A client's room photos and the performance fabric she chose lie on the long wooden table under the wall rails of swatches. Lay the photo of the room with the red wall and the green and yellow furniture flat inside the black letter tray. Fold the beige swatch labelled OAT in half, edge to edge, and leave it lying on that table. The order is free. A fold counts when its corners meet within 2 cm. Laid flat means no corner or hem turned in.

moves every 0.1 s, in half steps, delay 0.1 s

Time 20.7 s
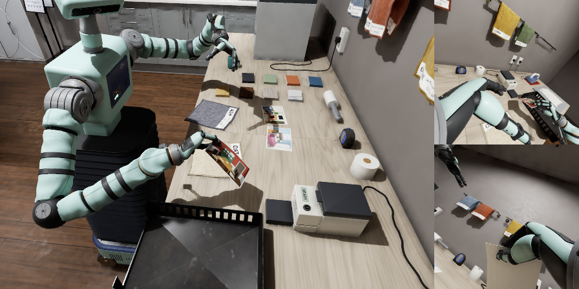C541 R501636404582545535546411507000t513532605i517542605m503540606e390654356 L502603478461537416408484535081t513510603i518411604m503411605e468629575

R501488400493518513500
R495490400493520513500
R493490398493520513500
R491490398493518513500
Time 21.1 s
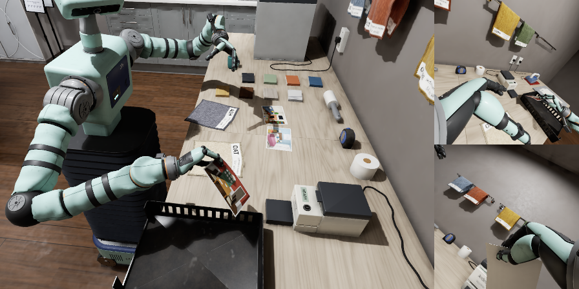C541 R501634378581556520556417504000t513532605i517542605m503540606e382635347 L502603478461537416408484535081t513510603i518411604m503411605e468629575

R491492400493518513500
R492492408493518513500
R493490418493518513500
R494490434491518513500e499446494
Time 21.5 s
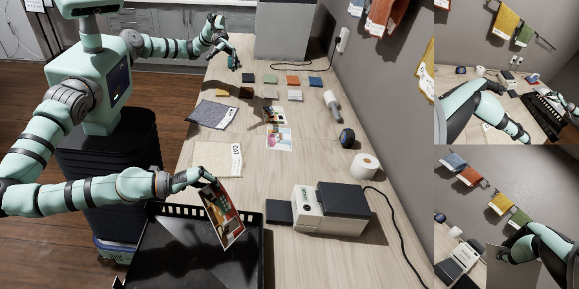C541 R499633359577563509564423501000t513532605i517542605m503540606e378624345 L502603478461537416408484535081t513510603i518411604m503411605e468629575

R496492454493518511500e502454496
R498494478495512507500e502474498
R497496494
hold
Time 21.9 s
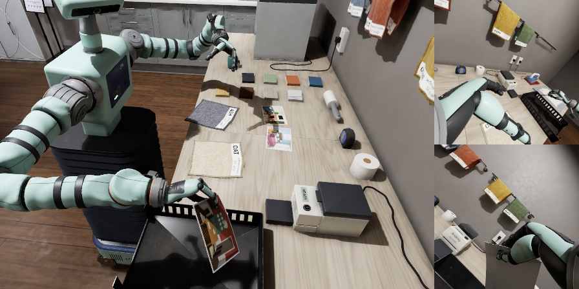C541 R499633348572569497569428497000t513532605i517542605m503540606e378614344 L502603478461537416408484535081t513510603i518411604m503411605e468629575

hold
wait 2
R496494504
hold
hold
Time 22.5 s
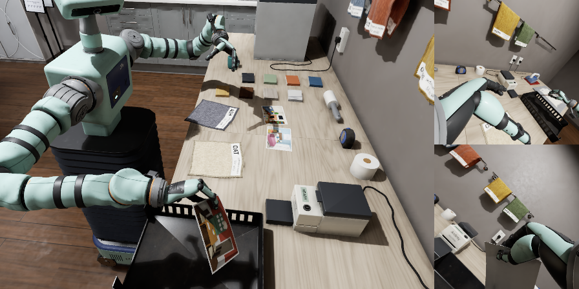C541 R499633348572569497569428497000t513532605i517542605m503540606e378615344 L502603478461537416408484535081t513510603i518411604m503411605e468629575

hold
R497516510
R495538516
R495560512
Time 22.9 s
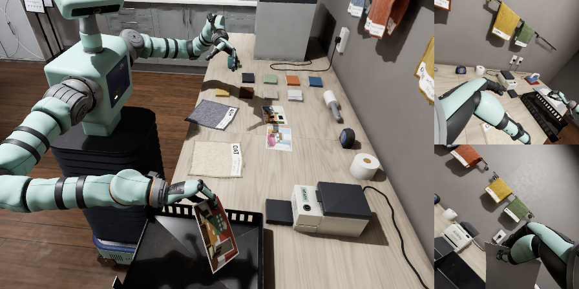C541 R498637350572569497569428497000t513532605i517542605m503540606e378619344 L502603478461537416408484535081t513510603i518411604m503411605e468629575

R497576508
R499572506502500500500
R498560504
R496544502
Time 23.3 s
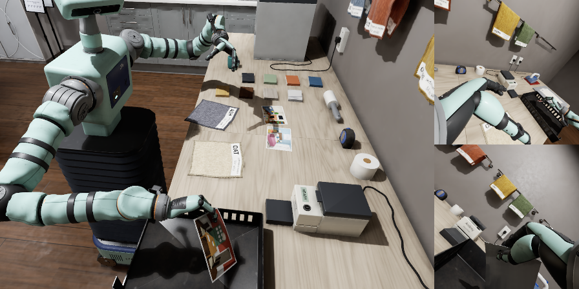C541 R498653351572569497569428496000t513532605i517542605m503540606e378635348 L502603478461537416408484535081t513510603i518411604m503411605e468629575

R496530502498500502500
R496518500499502510500t501506498i500498499m500499498
R494510503502500520500t500500499i500505500m500507499
R488510503502500526500t500495499i500512501m500510499
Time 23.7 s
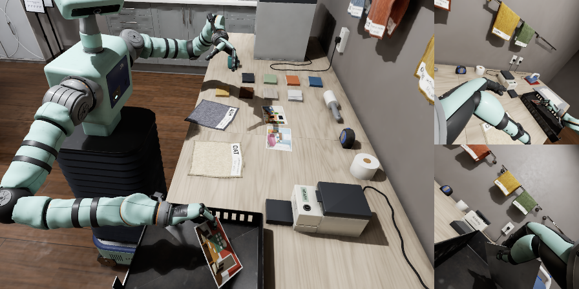C541 R498659351566575497575434496000t513532605i518543606m503543606e379632347 L502603478461537416408484535081t513510603i518411604m503411605e468629575

R484514501500500526500t500501500i500503500m500503500
R482520504500500526500t500496500i500505500m500506500
R480528504500500526500t500498500i500501499m500503500
R480534504500500526500t500493500i500507500m500507500
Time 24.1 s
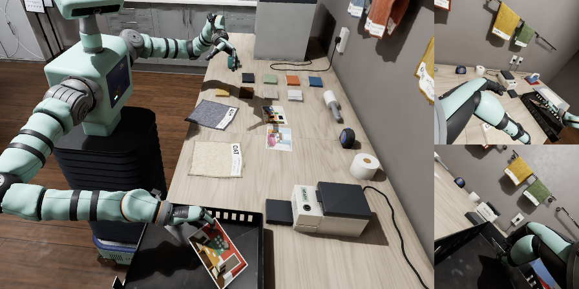C541 R494665351550586498586450496008t513529605i518550605m503550605e382617344 L502603478461537416408484535081t513510603i518411604m503411605e468629575

R484538503500500526500t500498500i500502500m500502500
R488536501502500526500t500495500i500505500m500505500
R490528501502500524500t500498500i500501500m500502500
R484514501499500514500t500496500i500504500m500504500
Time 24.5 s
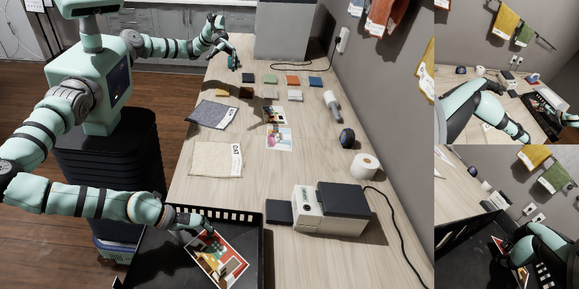C541 R491674351533594499594467495018t513524605i518555605m503555605e389608343 L502603478461537416408484535081t513510603i518411604m503411605e468629575

R476500502t500498500i500502500m500502500
R464494503t500497500i500503500m500503500
R458492504e480476504
R462492503t500498500i500502500e480478504
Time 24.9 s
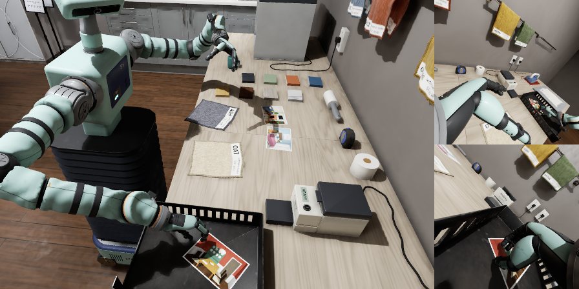C541 R484674351531595498595469495024t512521605i518558605m503558605e385603344 L502603478461537416408484535081t513510603i518411604m503411605e468629575

R470494503e478488502
R482496504e486496501
R492496503e496500500
hold
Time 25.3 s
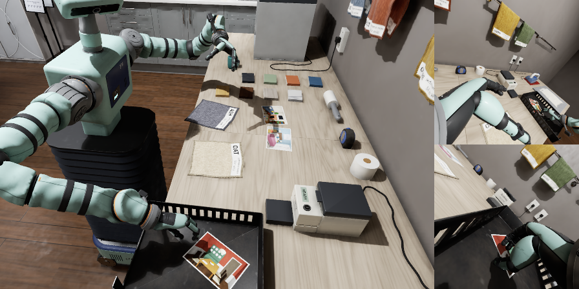C541 R480674351531595499595469495026t512520605i518559605m503558606e382602344 L502603478461537416408484535081t513510603i518411604m503411605e468629575

hold
R496494502 L496496502
R496482502e496496500 L494484503e493464517
R496466500e490488499 L494466503500500498500e487424529
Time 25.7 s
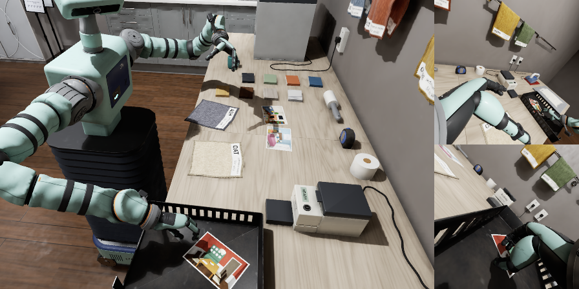C541 R481673351531595499595469495026t512520605i518559605m503558606e381602344 L502602478461537416408484535081t513510603i518411604m503411605e467626576

R494452501e488478499 L494454505e482410526
R494450503e492474499 L496452504e484416518
R496456502e494474499 L498456504e487428511
R498468502e496484498 L502470502e489442507
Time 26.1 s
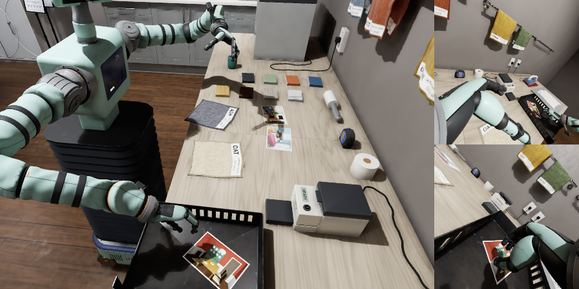C541 R480664351531595498595469495026t512520605i518559605m503558606e379597344 L502593478461537416408485536081t513510603i518411604m503411605e465611580

R500484502e496498498 L504488502500500502500e492464505
Re498506500 Le496486504
hold
hold
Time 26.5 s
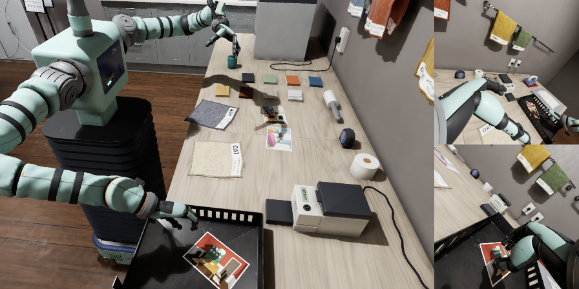C541 R480662351531595499595469495026t512520605i518559605m503558606e378596344 L502591478461537416408484536081t513510603i518411604m503411605e463602582

hold
R496472504
R499450512
R508438539
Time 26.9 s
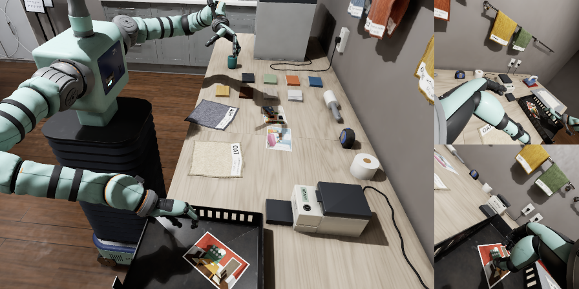C541 R480657352531595499595469495026t512520605i518559605m503558606e379591344 L502591478461537416408484536081t513510603i518411604m503411605e463602582

R516436567
R522456584
R525478596
R527490600502496498500
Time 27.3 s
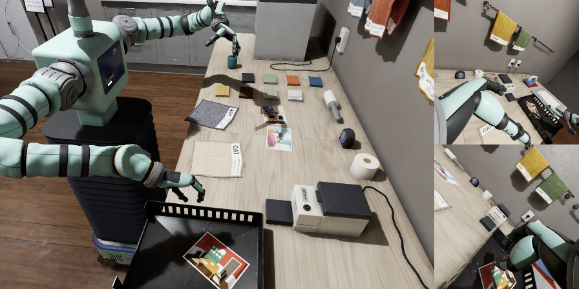C541 R485648367531595498595469495026t512520605i518559605m503558606e382589344 L502591478461537416408484536081t513510603i518411604m503411605e463602582

R527494602502490498500
R527494604502486496500
R525496604502484496500
R525496602502482496500
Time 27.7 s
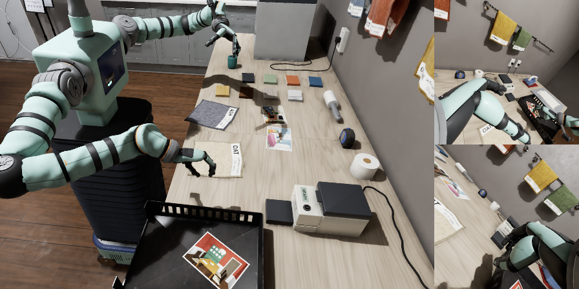C541 R492648392533594502594467503026t512520605i518559605m503558606e397611345 L502591478461537416408484535081t513510603i518411604m503411605e463602582

R527496602503482494500
R527496602503484494500
R525496600504484496500
R521496601502484496500
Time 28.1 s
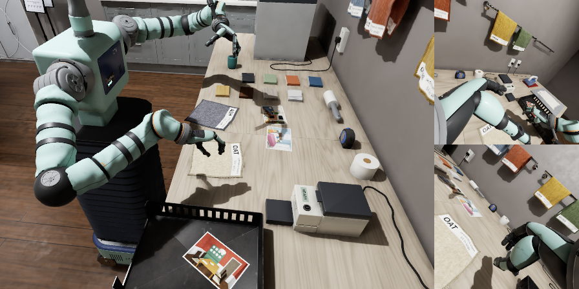C541 R499648415536593508592464515026t512520605i518559605m503558606e413625353 L502591478461537416408484535081t513510603i518411604m503411605e463602582

R517496601502484496500
R509496604504482496500
R503496604503482494500
R497496603501484494500
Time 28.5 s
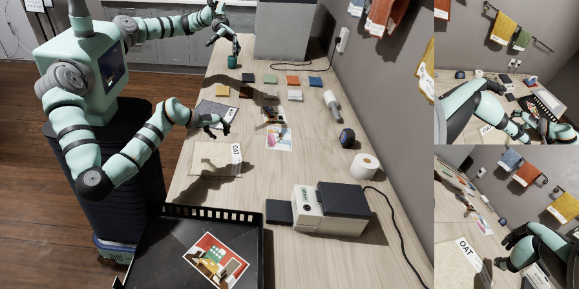C541 R502648438537592514588460526026t512520605i518559605m503558606e427635365 L502591478461537416408484536081t513510603i518411604m503411605e463602582

R493496603502484496500
R489498603504484496500
R487498604504484496500e542518562
R487496604504482496500
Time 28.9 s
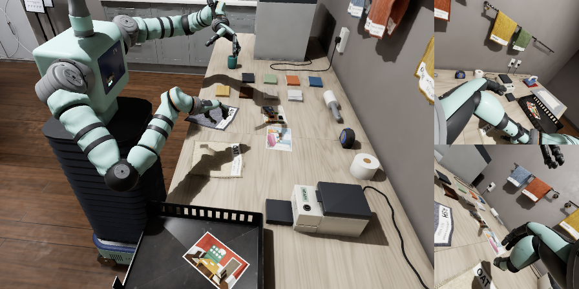C541 R501648459538590519584457534026t512520605i518559605m503558606e434640376 L502591478461537416408484536081t513510603i518411604m503411605e463602582

R487496602503482494500
R487498600501484494500
R487498602502484496500
R489504601504484496500
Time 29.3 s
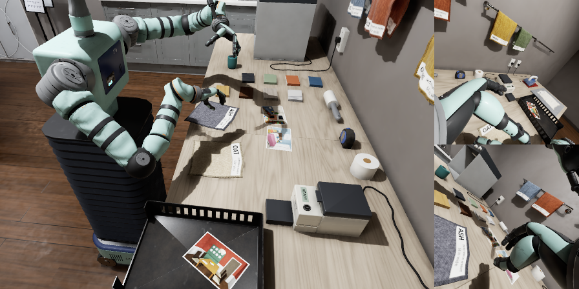C541 R499648485539589525576454545026t512520605i518559605m503558606e444644396 L502591478461537416408484536081t513510603i518411604m503411605e463602582

R489514597504484496500e520502562
R489538581504484496500
R492564563504484496500
R493578537504482496500
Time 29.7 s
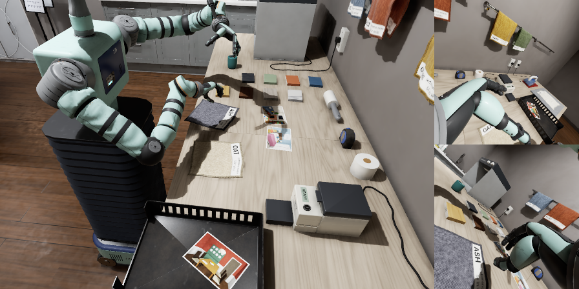C541 R497656505538587532569451553026t512520605i518559605m503558606e446646408 L502591479461537416408484536081t513510603i518411604m503411605e463602582

R497580512502482496500
R500566498502484496500
R497550492504484496500e496500482
R497526494
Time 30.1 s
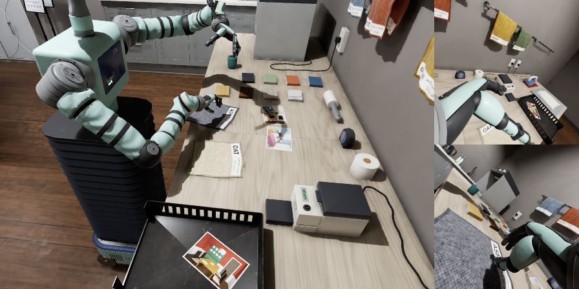C541 R497670507537585537561448560026t512520605i518559605m503558606e444648407 L502591479461537416408484536081t513510603i518411604m503411605e463602582

hold
hold
hold
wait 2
R500496496
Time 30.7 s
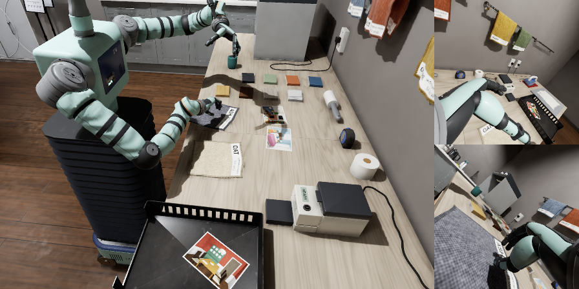C541 R497673507536585538559447561026t512520605i518559605m503558606e444648405 L502591479461537416408484536081t513510603i518411604m503411605e463602582

hold
hold
hold
R498508496
R498520496
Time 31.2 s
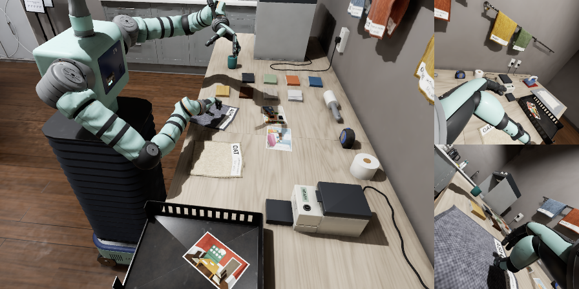C541 R497673506536585538559447561026t512520605i518559605m503558606e443649405 L502591479461537416408484536081t513510603i518411604m503411605e463602582

R498518496
R500512496
R507504491
R517500486
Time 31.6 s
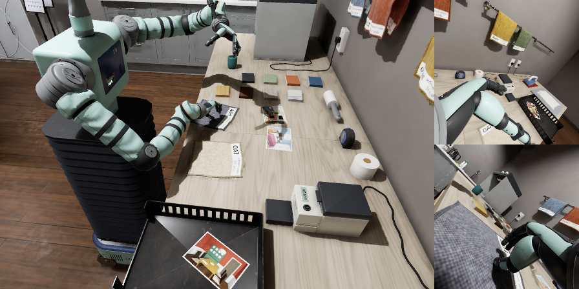C541 R497677506536585538559447561025t512521604i518559605m503558606e442650405 L502591479461537416408484536081t513510603i518411604m503411605e463602582

R530500477t500498500
R539498470
R543498468
R541498468t499496501
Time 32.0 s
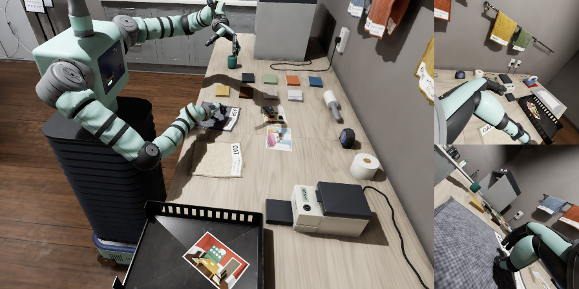C541 R504677501536585538559447561024t513522604i518559605m503558606e445646403 L502591479461537416408484536081t513510603i518411604m503411605e463602582

R541498468
R537498471
R530498475t498495501
R521498484
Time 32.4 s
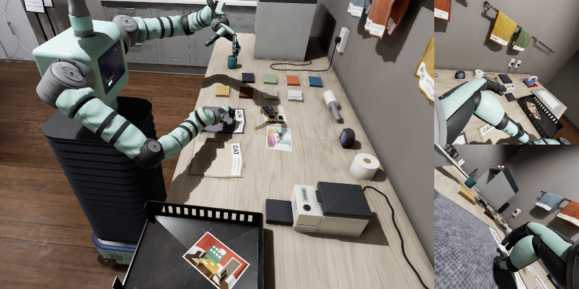C541 R513677495536585538559447561024t514522604i518559605m503558606e448641400 L502591479461537416408484536081t513510603i518411604m503411605e463602582

R511500491t498495500
hold
Rt498495500
hold
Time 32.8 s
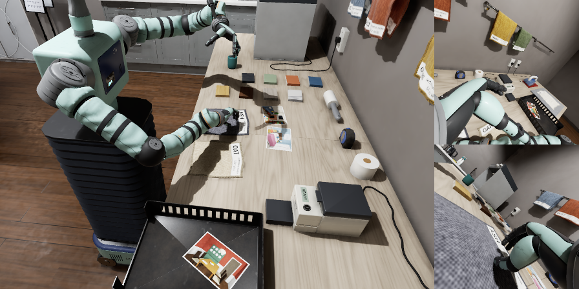C541 R516677493536585538559447561025t513521604i518559605m503558606e449639399 L502591479461537416408484536081t513510603i518411604m503411605e463602582

R498496498t498495501
R498488498
R496476498t499495501
R494460497t500499500
R491450489500504500500t501503500e510472481
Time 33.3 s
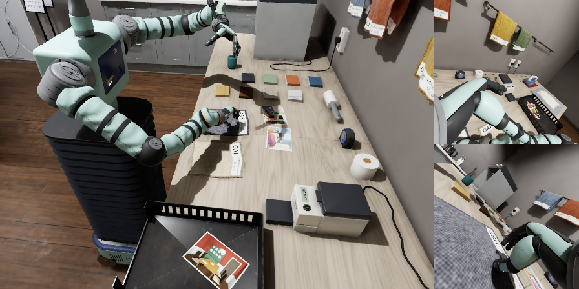C541 R516673492536585538559447561030t511516605i518559605m503558606e450637397 L503591479461537416408484536081t513510603i518411604m503411605e463602582

R483456465500506500500
R473470442500506500500
R465484425500508500500
R460494415500508500500
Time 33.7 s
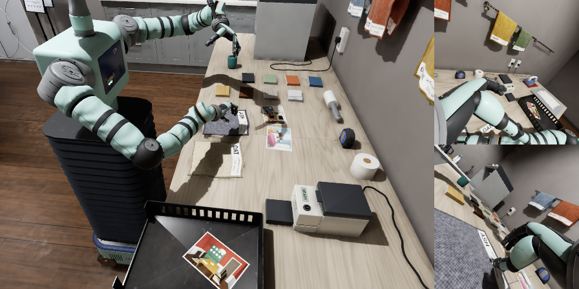C541 R512665483538585536562447559027t512519605i518559605m503558606e446634386 L502591479461537416408484536081t513510603i518411604m503411605e463602582

R460498413498508500500
R460500413498508502500
R460498415500506502500
R460498415500506500500e444480433
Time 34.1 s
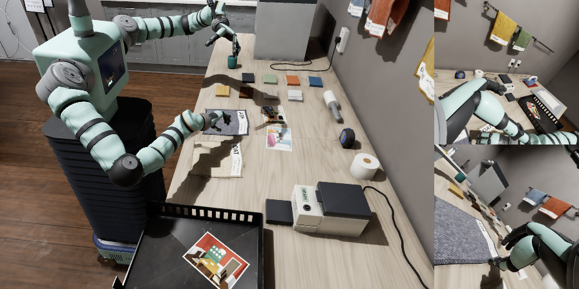C541 R503665464540586533566448555027t512519605i518559605m503558606e434634370 L502591478461537416408484536081t513510603i518411604m503411605e463602582

R460500415500508500500
R462502417498508502500
R468514433498506502500
R476528452500508500500
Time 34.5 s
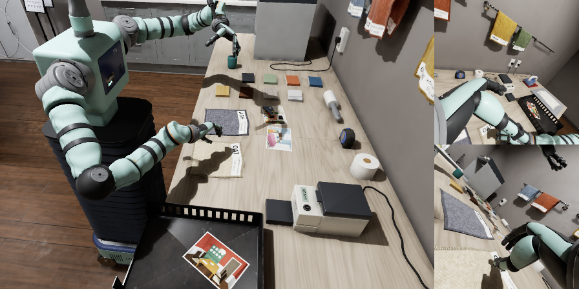C541 R495666446541586530569449552027t512519605i518559605m503558606e420630358 L502591478461537416408484536081t513510603i518411604m503411605e463602582

R488532473500508500500
R495526488498506500500
R498516498498504502500
hold
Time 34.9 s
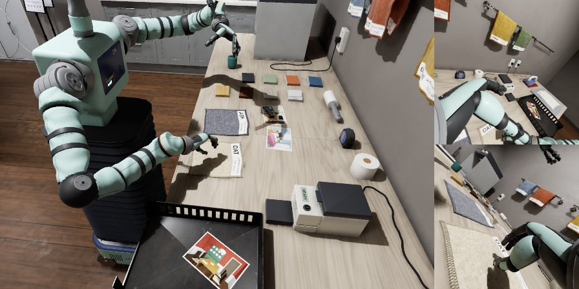C541 R493672440542586528571449548027t512519605i518559605m503558606e415634358 L502591478461537416408484536081t513510603i518411604m503411605e463602582

hold
hold
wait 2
R498496502
hold
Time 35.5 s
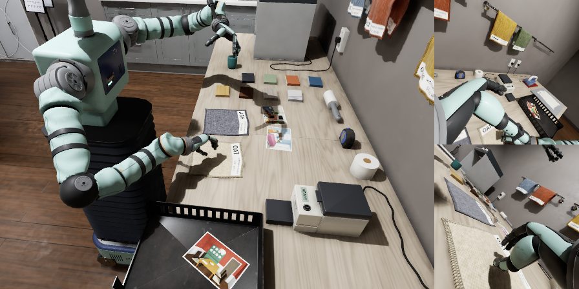C541 R493673440542587528572450548027t512519605i518559605m503558606e415634358 L502591478461537416408484536081t513510603i518411604m503411605e463602582

R498498502
hold
hold
R496508500
R496518500
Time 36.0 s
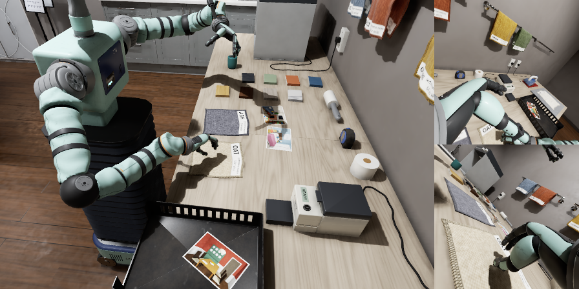C541 R493673441542587528572450548027t512519605i518559605m503558606e415635358 L502591478461537416408484536081t513510603i518411604m503411605e463602582

R498516500
R496510500500500498500
R482504502502500498500
R466500503502502496500t501499500
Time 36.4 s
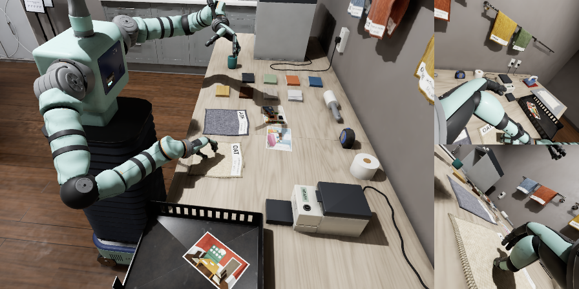C541 R492677441542586528572450548026t512520605i518559605m503558606e414637359 L502591478461537416408484536081t513510603i518411604m503411605e463602582

R446498507502502496500t501498500
R432498508504500496500t501497500
R430498506504500496500e443514495
R436498506502500496500
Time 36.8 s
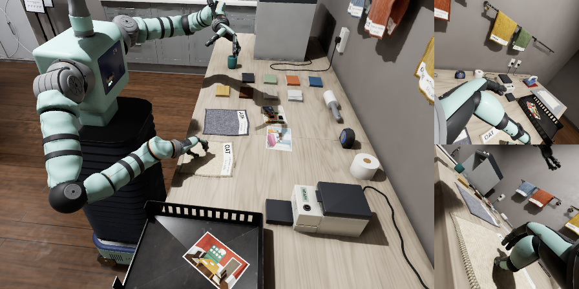C541 R480677442545584529571446546025t513521604i518559605m503558606e400642358 L502591478461537416408484536081t513510603i518411604m503411605e463602582

R448500507502500496500t500497500
R464500505504500498500
R482498502502500498500
hold
